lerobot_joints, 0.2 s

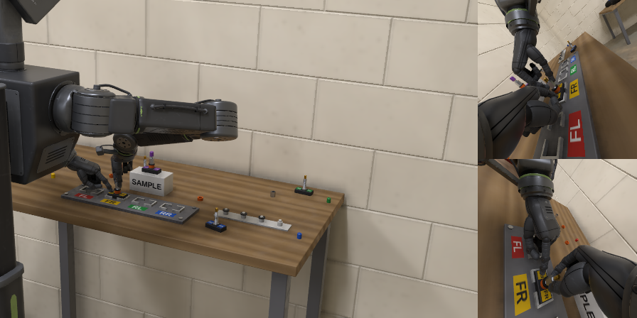R joints 82 46 -109 130 36 -53 61, 403 -59 918, 0 0 -100, 74 67 0, 2, tips 10 29 105, 16 50 106, 5 38 59, -8 34 52, -18 34 47. L joints 65 47 -102 122 32 -29 35, 390 16 877, 9 -20 -97, -42 88 -22, 0, tips 27 -65 79, 24 -93 102, 5 -34 54, -9 -32 49, -19 -31 46. Torso joints 761. Base. Camera -1048 -973 1567, 89 33 -31, 37 -93 5
{"right_j1.pos": 81.8, "right_j2.pos": 45.7, "right_j3.pos": -108.7, "right_j4.pos": 130.2, "right_j5.pos": 36.2, "right_j6.pos": -52.9, "right_j7.pos": 60.8, "right_grip.pos": 2, "right_thumb_x.pos": 9.9, "right_thumb_y.pos": 29.4, "right_thumb_z.pos": 105.3, "right_index_x.pos": 15.6, "right_index_y.pos": 50.0, "right_index_z.pos": 105.8, "right_middle_x.pos": 5.3, "right_middle_y.pos": 37.7, "right_middle_z.pos": 58.6, "right_ring_x.pos": -8.4, "right_ring_y.pos": 34.5, "right_ring_z.pos": 52.0, "right_little_x.pos": -17.7, "right_little_y.pos": 33.7, "right_little_z.pos": 47.4, "left_j1.pos": 65.3, "left_j2.pos": 46.5, "left_j3.pos": -102.1, "left_j4.pos": 122.0, "left_j5.pos": 31.6, "left_j6.pos": -28.9, "left_j7.pos": 35.1, "left_grip.pos": 0, "left_thumb_x.pos": 27.3, "left_thumb_y.pos": -65.2, "left_thumb_z.pos": 79.5, "left_index_x.pos": 24.3, "left_index_y.pos": -92.6, "left_index_z.pos": 102.3, "left_middle_x.pos": 4.7, "left_middle_y.pos": -33.9, "left_middle_z.pos": 54.0, "left_ring_x.pos": -8.6, "left_ring_y.pos": -31.6, "left_ring_z.pos": 49.2, "left_little_x.pos": -18.7, "left_little_y.pos": -31.2, "left_little_z.pos": 45.5, "t1.pos": 761.0, "forward.pos": 0.0, "left.pos": 0.0, "turn_left.pos": 0.0}

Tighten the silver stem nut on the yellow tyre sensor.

{"right_j1.pos": 81.8, "right_j2.pos": 45.7, "right_j3.pos": -108.7, "right_j4.pos": 130.1, "right_j5.pos": 36.3, "right_j6.pos": -52.9, "right_j7.pos": 60.7, "right_grip.pos": 0, "right_thumb_x.pos": 16.3, "right_thumb_y.pos": 42.7, "right_thumb_z.pos": 100.9, "right_index_x.pos": 15.9, "right_index_y.pos": 37.6, "right_index_z.pos": 101.1, "right_middle_x.pos": 5.3, "right_middle_y.pos": 37.6, "right_middle_z.pos": 57.8, "right_ring_x.pos": -8.5, "right_ring_y.pos": 34.5, "right_ring_z.pos": 51.4, "right_little_x.pos": -17.6, "right_little_y.pos": 33.7, "right_little_z.pos": 47.1, "left_j1.pos": 65.5, "left_j2.pos": 46.1, "left_j3.pos": -102.5, "left_j4.pos": 121.7, "left_j5.pos": 32.0, "left_j6.pos": -29.6, "left_j7.pos": 35.0, "left_grip.pos": 0, "left_thumb_x.pos": 27.2, "left_thumb_y.pos": -65.1, "left_thumb_z.pos": 79.4, "left_index_x.pos": 23.4, "left_index_y.pos": -86.1, "left_index_z.pos": 104.2, "left_middle_x.pos": 4.7, "left_middle_y.pos": -33.3, "left_middle_z.pos": 54.0, "left_ring_x.pos": -8.7, "left_ring_y.pos": -31.6, "left_ring_z.pos": 49.2, "left_little_x.pos": -18.5, "left_little_y.pos": -31.3, "left_little_z.pos": 45.4, "t1.pos": 760.7, "forward.pos": 0.1, "left.pos": -0.1, "turn_left.pos": 0.0}
